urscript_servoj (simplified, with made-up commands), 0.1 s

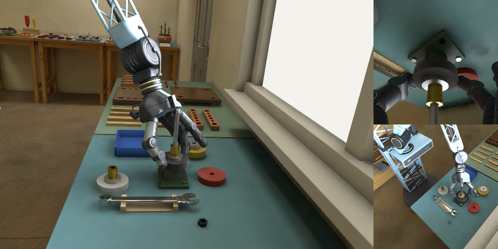R joints -26 32 -19 121 -46 17 6, 697 4 75, 34 -32 -88, 68 74 0, 69, tips 0 -48 176, 30 100 174, 0 44 178, -30 103 173. Torso joints 471. Camera 617 -749 441, 14 93 -34, 99 -12 8
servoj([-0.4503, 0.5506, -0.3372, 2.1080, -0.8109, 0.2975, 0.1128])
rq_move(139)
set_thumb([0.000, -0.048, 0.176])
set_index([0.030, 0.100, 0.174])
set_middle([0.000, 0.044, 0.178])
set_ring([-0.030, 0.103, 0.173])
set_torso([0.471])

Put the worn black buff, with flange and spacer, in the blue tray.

servoj([-0.4480, 0.5466, -0.3343, 2.1078, -0.8092, 0.3014, 0.1094])
rq_move(163)
set_thumb([0.000, -0.034, 0.174])
set_index([0.030, 0.100, 0.175])
set_middle([0.000, 0.021, 0.174])
set_ring([-0.030, 0.102, 0.174])
